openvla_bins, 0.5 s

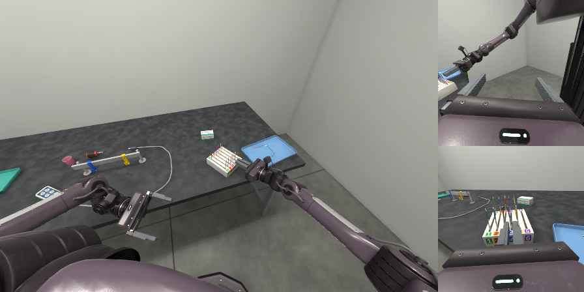R 99 78 735, -74 -35 58, 67 -51 54, 7. L -193 241 491, 97 21 -12, -24 81 -54, 110. Camera 630, 0 -73 -68

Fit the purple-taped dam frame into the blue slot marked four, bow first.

147 106 84 128 128 128 165 128 128 128 128 128 128 255
